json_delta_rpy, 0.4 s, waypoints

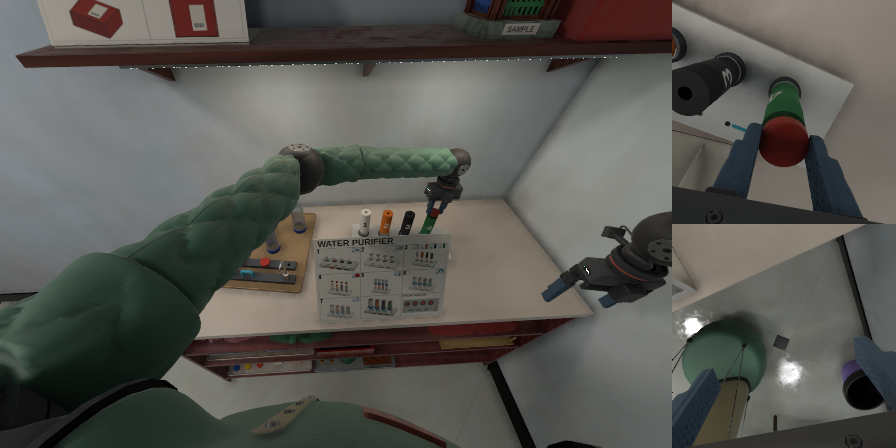R 438 -500 316, 0 0 -100, 0 -100 0, 110. L 824 -290 189, -1 1 -100, 22 -98 -1, 36. Base. Head 7 47. Camera 142 0 819, 67 9 -74, 12 -99 -1

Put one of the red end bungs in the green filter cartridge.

{"right": {"position": {"x": -0.5, "y": 0.4, "z": 0.4}, "rotation": {"roll": -0.1, "pitch": -0.1, "yaw": 0.0}}, "left": {"position": {"x": -0.7, "y": 0.6, "z": -15.2}, "grip": 0.23}, "base": {"forward": 0.0, "left": 0.1, "turn_left": 0.0}}
